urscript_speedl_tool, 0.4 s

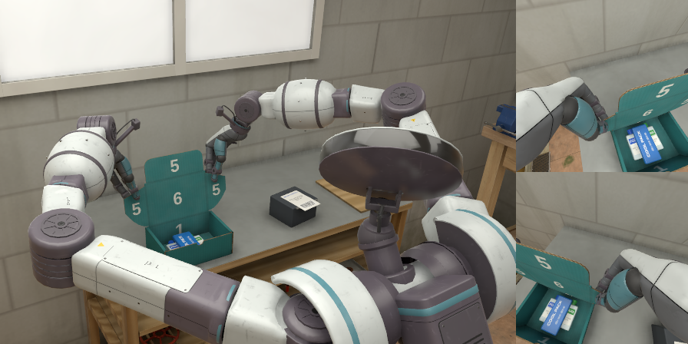R -99 776 1515, -14 87 -47, -51 35 79, 0, tips 21 46 153, 29 64 155, 6 65 154. L -316 775 1376, 49 87 -6, 52 -35 -78, 0, tips 21 -47 152, 29 -65 154, 6 -67 154. Base. Camera 1784, 2 45 89, 100 -5 0

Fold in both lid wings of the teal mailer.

speedl(in_tool([0.002, -0.042, 0.015, -0.34, 0.35, 0.89]), a=5) # right
rq_move(255) # right
set_thumb([0.000, 0.000, 0.000]) # right
set_index([0.000, 0.000, 0.000]) # right
set_middle([0.000, 0.000, 0.000]) # right
speedl(in_tool([-0.001, 0.042, 0.016, 0.35, 0.35, -0.89]), a=5) # left
rq_move(255) # left
set_thumb([0.000, 0.000, 0.000]) # left
set_index([0.000, 0.000, 0.000]) # left
set_middle([0.000, 0.000, 0.000]) # left
set_base([0.000, 0.000, 0.000])
